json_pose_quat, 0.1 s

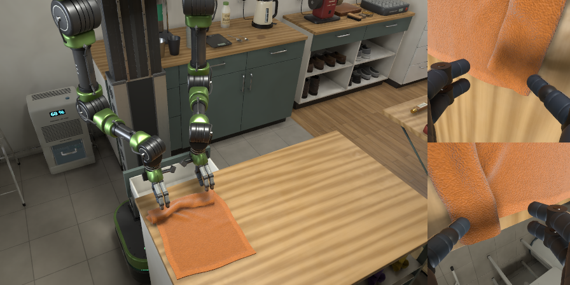R 422 -101 881, 50 -1 -86, 86 0 50, 62, tips 0 -40 145, 12 39 146, -12 39 147. L 410 92 880, 51 0 -86, -86 1 -51, 62, tips 0 40 146, 12 -39 147, -12 -39 147. Base. Camera 1314 -364 1901, -69 37 -62, 46 89 2
{"right": {"position": [0.422, -0.101, 0.881], "rotation": [0.185, 0.685, 0.681, 0.183], "gripper": 0.062, "thumb": [0.000, -0.040, 0.145], "index": [0.012, 0.039, 0.146], "middle": [-0.012, 0.039, 0.147]}, "left": {"position": [0.410, 0.092, 0.880], "rotation": [0.185, -0.680, 0.685, -0.186], "gripper": 0.062, "thumb": [0.000, 0.040, 0.146], "index": [0.012, -0.039, 0.147], "middle": [-0.012, -0.039, 0.147]}, "base": [0.000, 0.000, 0.000]}

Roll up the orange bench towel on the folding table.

{"right": {"position": [0.396, -0.102, 0.884], "rotation": [0.161, 0.691, 0.687, 0.159], "gripper": 0.066, "thumb": [0.000, -0.041, 0.145], "index": [0.012, 0.040, 0.146], "middle": [-0.012, 0.041, 0.147]}, "left": {"position": [0.397, 0.092, 0.883], "rotation": [0.161, -0.686, 0.691, -0.162], "gripper": 0.066, "thumb": [0.000, 0.043, 0.146], "index": [0.012, -0.041, 0.147], "middle": [-0.012, -0.041, 0.147]}}
